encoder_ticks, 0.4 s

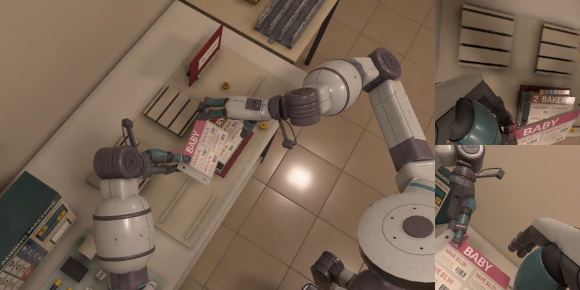R joints 119 44 -58 127 56 -79 52, 698 -30 243, 33 16 -93, 84 41 37, 119, tips 21 -14 152, 30 130 153, 6 130 154. L joints 116 44 -57 89 115 -101 99, 723 117 198, -55 -76 -33, -35 -15 92, 0, tips 22 -48 153, 30 -68 154, 5 -68 154. Torso joints 281. Base. Camera 413 494 1386, 20 -37 -91, -76 -64 9
3407,2553,1388,3492,2680,1153,2641,119,21,-14,152,30,130,153,6,130,154,3367,2546,1395,3062,3357,897,3174,0,22,-48,153,30,-68,154,5,-68,154,281,0,0,2048

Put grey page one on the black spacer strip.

3407,2553,1388,3492,2680,1153,2640,119,21,-14,152,30,129,153,6,130,154,3345,2572,1408,3084,3426,885,3231,0,23,-59,149,30,-60,151,6,-64,153,281,0,0,2048
